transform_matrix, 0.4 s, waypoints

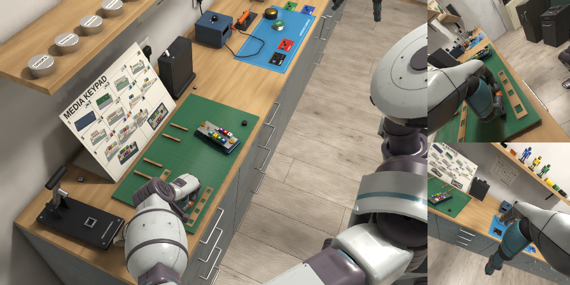R 327 -561 405, 0 0 -100, 100 -9 0, 119, tips 21 -14 152, 30 130 154, 6 130 155. L 607 139 11, -1 -9 -100, 6 99 -9, 3, tips 24 -39 133, 27 -72 135, 9 -54 91. Camera 262 696 1097, 27 -58 -77, -90 -43 1
right matrix: 0.091 0.996 0.002 0.327 0.996 -0.091 0.001 -0.561 0.002 0.002 -1.000 0.405; gripper: 0.119; thumb: 0.021 -0.014 0.152; index: 0.030 0.130 0.154; middle: 0.006 0.130 0.155
left matrix: -0.998 0.057 -0.007 0.607 0.057 0.994 -0.093 0.139 0.001 -0.093 -0.996 0.011; gripper: 0.003; thumb: 0.024 -0.039 0.133; index: 0.027 -0.072 0.135; middle: 0.009 -0.054 0.091

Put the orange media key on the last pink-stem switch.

left matrix: -0.999 0.044 -0.005 0.607 0.045 0.995 -0.093 0.139 0.001 -0.093 -0.996 0.042; gripper: 0.000; thumb: 0.024 -0.044 0.132; index: 0.028 -0.069 0.134; middle: 0.009 -0.054 0.084
